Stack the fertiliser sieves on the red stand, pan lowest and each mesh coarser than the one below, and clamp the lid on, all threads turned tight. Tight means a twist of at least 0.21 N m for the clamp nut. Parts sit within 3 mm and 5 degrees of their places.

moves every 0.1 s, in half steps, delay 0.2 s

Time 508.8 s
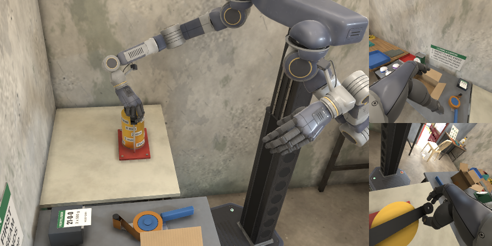C536 R459727577500600500576500434040t515519624i524575625m506574625r490540566l479539559e497659633 L567642450435571527549511587096t515512623i521394624m504394625r487393622l472396602e651668495

R503500499500506500500t500512500i500488500m500489500
R503500502500508500500t500512500i499488500m500489500
R501500503500508500500t500505499i499498500m500499500
R501500503500530500500t502513496i499496498m500497498r500500498l500501498e519506526
R501502503501570503500t503521493i498491497m500493496r500500497l501500497
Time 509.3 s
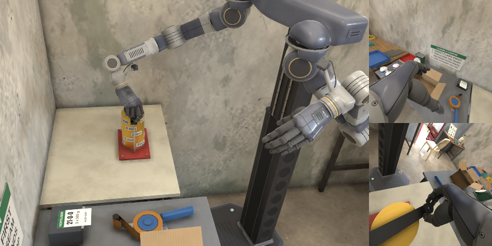C536 R459727576500600500573500432025t515526625i524567626m506566626r490540566l479539559e498660634 L567643450435571527549511587096t515512623i521394624m504394625r487393622l472396602e651668495

R502502504500596500500t503521493i498490496m500491496l501500497
R505500503500604500500t504521493i498487496m500490496r500500497l501500497e588544559
R503500502499600502500r500500497
R502498501499596502500l500500498
R504500500500592500500r500500497l500500498
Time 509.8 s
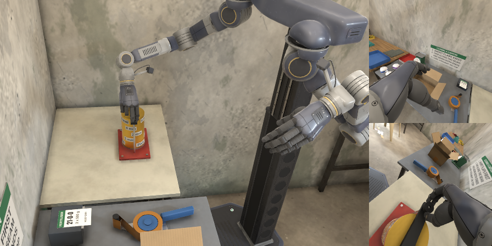C536 R459728577500600501515501401022t513529624i524567625m506566624r490540562l479539556e513668647 L567642450435571527549511587096t515512623i521394624m504394625r487393622l472396602e650668495

R504500500500586500500
R503500499500584500500r500501497l500501498
R503500499500588500500
R503498499500592500500
R503498499500596500500t506522493r499501499l500501499
